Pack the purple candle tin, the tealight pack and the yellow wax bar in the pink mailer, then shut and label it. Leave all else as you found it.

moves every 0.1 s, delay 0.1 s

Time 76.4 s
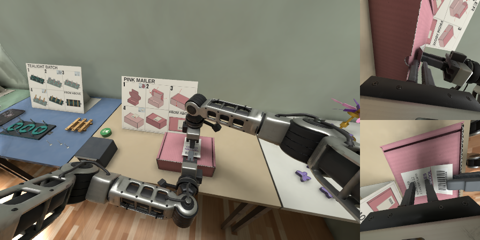C541 R517621345500600503484503401026e572559299 L514618330515526595504403525010e436588290 E505541

L499500500
hold
hold
R500504500500500500500 L500500501
hold
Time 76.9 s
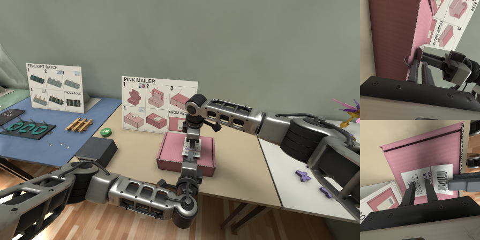C541 R517621345501600503484503401026e573559299 L514618330515526595504403525010e436588290 E505541

hold
L500500498
L499500495
L498501490e500500500
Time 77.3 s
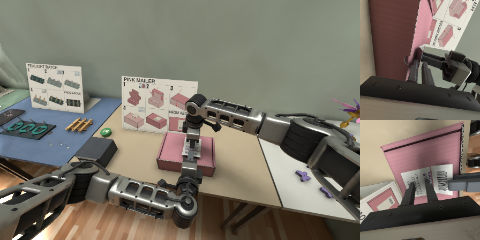C541 R517621345501600503484503401026e573559299 L514617330515526595504403525010e436588290 E505541

L497501487
L497500486
L495499486499501500504
L487496489499503500500
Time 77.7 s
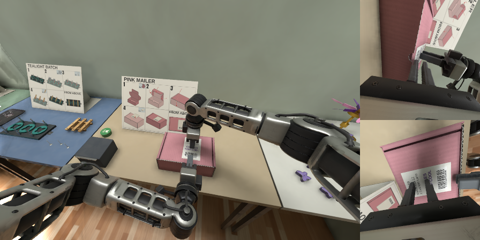C541 R517621345501600503484503401026e573559299 L513617324516526595504403525010e435589289 E505541

L478493495500505500507
R500502500 L470490501500507500500
R500499499500500500513 L465489504500509500506e451473502
R500494497 L462487505500510500500e448466499
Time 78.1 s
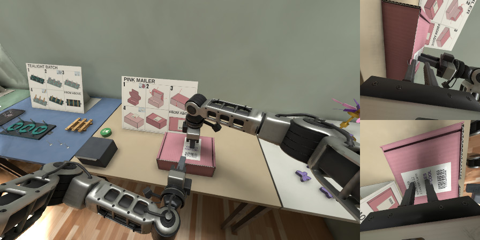C541 R517621345501600503484503401026e573559299 L504615321522527594506404526021e423585289 E505541

R499491493500499500525 L462487505500510500507e447463492
R498493490 L462487504501510500500e449461484
R499499489 L462487504501509499506e452460478
R500507492 L466489504500508500500
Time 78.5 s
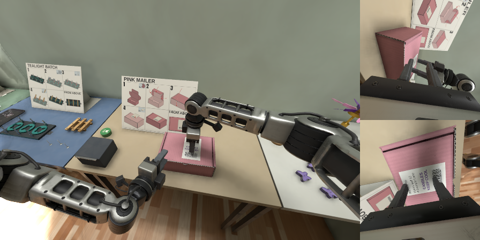C541 R516619342500600504485504401064e575558298 L485608323538526589510403524040e395565282 E505541

R500512496 L472491503500507500500
R499511499 L480494502500506500500
R499508500 L488496502
R499509500 L495499502500501500500
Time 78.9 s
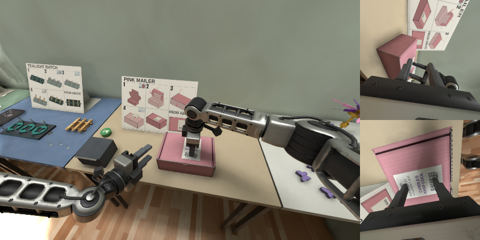C541 R516622340501600503485503401064e575560298 L474605325546526585512404523040e385556275 E505541

hold
L499501501
hold
hold
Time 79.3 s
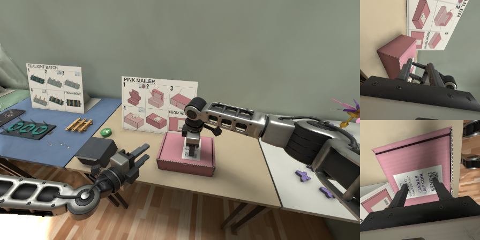C541 R516622341501600503485503401064e575560298 L473604325547526584513403523040e384555273 E505541

hold
hold
hold
L500501502
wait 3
R499504500
R499498500
R502488498500501500500
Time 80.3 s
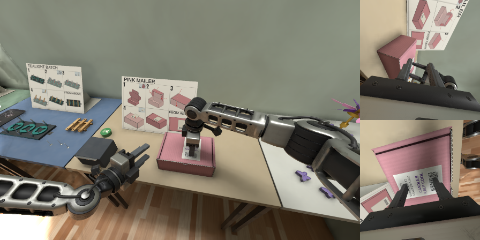C541 R516621340501600503485503401064e575560298 L473605325547526584513404523040e384555273 E505541

R508477496
R516474491e522486498
R524475488499500501500e530486494
R531478485
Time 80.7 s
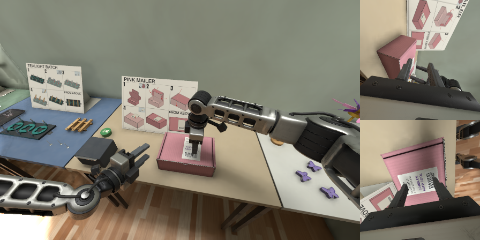C541 R520613338501600504484504401064e581556298 L473604325547526584513404523040e384554273 E505541

R536479483
R538480482 L500500500
R537481482
R533483484
